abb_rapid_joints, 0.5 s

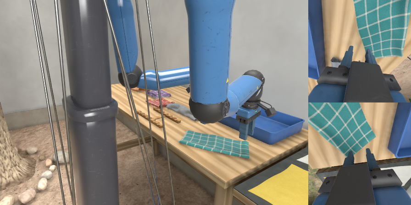R joints -16 2 97 0 -91 -81, 459 -108 76, 12 3 -99, 98 12 12, 38. L joints -22 -1 99 -3 -92 -61, 434 83 75, 13 1 -99, -98 -12 -13, 38. Torso joints 786. Base. Camera -290 -582 478, 52 79 -32, 84 -54 1
T_ROB_R: MoveAbsJ [-16.0,1.6,96.8,-0.3,-91.4,-81.2], vmax, fine, tool0;
T_ROB_R: g_MoveTo 37.8;
T_ROB_L: MoveAbsJ [-22.4,-0.6,99.0,-3.2,-91.8,-61.0], vmax, fine, tool0;
T_ROB_L: g_MoveTo 38.5;
Set_torso [785.8];
Set_base [0.0,0.0,0.0];

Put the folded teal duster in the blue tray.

T_ROB_R: MoveAbsJ [-15.7,-1.1,100.0,-1.2,-93.7,-65.5], vmax, fine, tool0;
T_ROB_R: g_MoveTo 40.8;
T_ROB_L: MoveAbsJ [-25.3,6.7,90.8,-0.8,-91.8,-73.8], vmax, fine, tool0;
T_ROB_L: g_MoveTo 40.5;
Set_base [0.0,0.1,0.0];
